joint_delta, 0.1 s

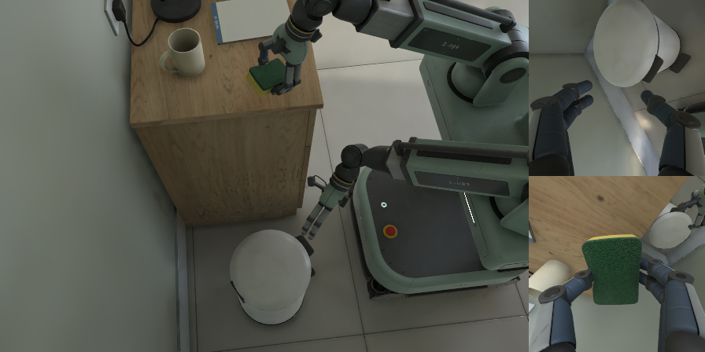R joints -1 115 71 0 -94 -119, 584 -158 890, 37 1 -93, -47 86 -18, 49, tips 0 -34 146, 12 32 147, -12 32 147. L joints -32 61 21 -48 -61 103, 490 86 510, 46 48 -75, -51 -54 -67, 68, tips 0 43 146, 12 -42 147, -12 -42 147. Torso joints 397. Camera 656 497 1735, -3 -43 -90, -99 11 -2

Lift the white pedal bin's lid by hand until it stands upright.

R500529513500471500486t500504499i500497499m500497499 L501497501499503502501t500501500i500500500m500500500 T472
